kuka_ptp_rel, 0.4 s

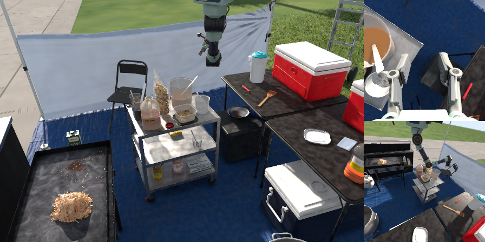R joints -26 27 91 23 -90 121, 476 336 1194, 20 54 -82, 98 -5 21, 48. Torso joints 537. Base. Camera -1475 -723 1978, 70 46 -55, 53 -85 -3

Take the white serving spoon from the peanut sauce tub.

PTP_REL {A1 -2.89, A2 0.03, A3 -0.99, A4 -4.82, A5 -3.36, A6 -28.66}
